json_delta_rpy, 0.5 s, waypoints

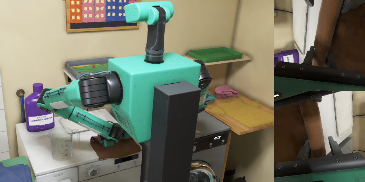R 485 -71 39, 73 13 -67, 68 -1 73, 51. L 492 39 31, 82 2 -57, -57 2 -82, 29. Base. Camera -1005 691 991, 80 -47 -38, -49 -87 5

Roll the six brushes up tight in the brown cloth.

{"right": {"position": {"x": -0.9, "y": 0.9, "z": 1.4}, "rotation": {"roll": -0.1, "pitch": 18.5, "yaw": 0.0}, "grip": 0.50}, "left": {"position": {"x": 0.0, "y": 0.2, "z": 0.3}, "rotation": {"roll": -0.1, "pitch": 0.0, "yaw": 0.0}, "grip": 0.24}}
